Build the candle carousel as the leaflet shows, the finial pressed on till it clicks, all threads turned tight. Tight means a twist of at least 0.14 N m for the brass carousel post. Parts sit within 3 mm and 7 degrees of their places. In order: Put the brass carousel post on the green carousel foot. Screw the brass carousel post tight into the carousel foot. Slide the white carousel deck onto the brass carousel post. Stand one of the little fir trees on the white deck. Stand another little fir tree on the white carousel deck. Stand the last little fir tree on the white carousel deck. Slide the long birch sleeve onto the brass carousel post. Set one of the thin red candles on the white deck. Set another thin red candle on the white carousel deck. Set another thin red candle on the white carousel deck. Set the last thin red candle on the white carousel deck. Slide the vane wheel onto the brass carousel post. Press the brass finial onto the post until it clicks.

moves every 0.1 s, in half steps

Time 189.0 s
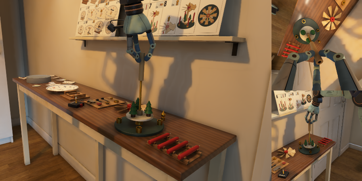C514 R505517430520595524567469568014t500486645i513508646m486508646e419451370

R500554500
R500570500
R500580500502500501500
R498582499
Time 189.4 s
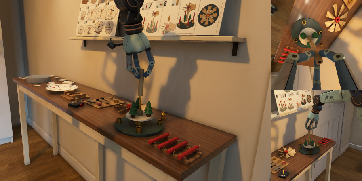C514 R505532430519595525567469568014t500486645i513508646m486508646e421452371

R498572499
R500556500
R500540500
R500522500
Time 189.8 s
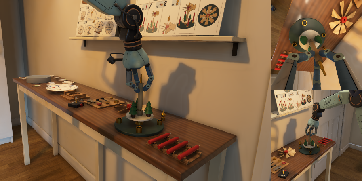C514 R505543430519595525567469568014t500486645i513508646m486508646e424453373

R500508500
R500502500
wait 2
Rt500502499i493498497m508498496
Rt500501500i498499499m503499499
